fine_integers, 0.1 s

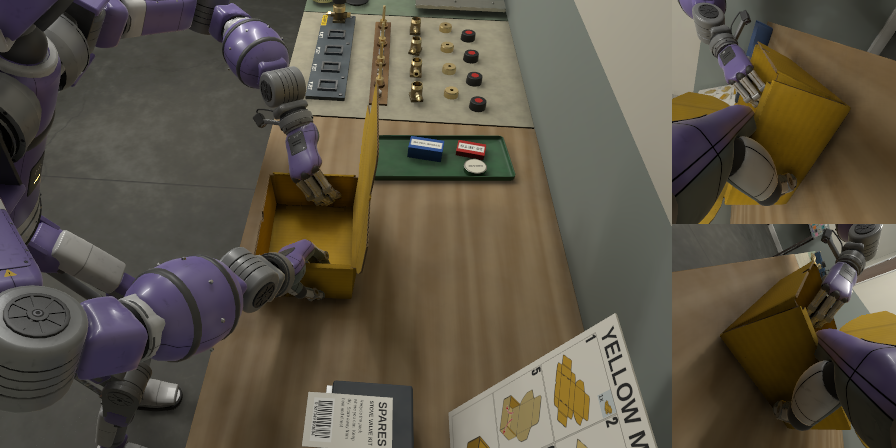R 524 -98 20, 52 10 -85, -6 99 8, 6, tips 12 36 123, 21 57 123, 4 57 124, -12 57 121. L 517 122 29, 54 -7 -84, 1 100 -8, 4, tips 16 -38 122, 21 -57 124, 4 -57 124, -12 -58 122. Base. Camera 603 -723 813, -5 70 -71, 100 9 1
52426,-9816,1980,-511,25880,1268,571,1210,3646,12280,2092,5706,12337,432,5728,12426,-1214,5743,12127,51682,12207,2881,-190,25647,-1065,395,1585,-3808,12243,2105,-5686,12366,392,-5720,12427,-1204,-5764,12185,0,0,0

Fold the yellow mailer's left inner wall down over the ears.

52576,-10139,538,-625,25642,1235,0,1664,4787,11980,2076,5494,12217,442,5539,12302,-1255,5527,12035,51693,12094,1630,-122,25647,-1186,0,1682,-5109,11794,2056,-5340,12264,394,-5374,12328,-1157,-5364,12005,-5,-5,-3
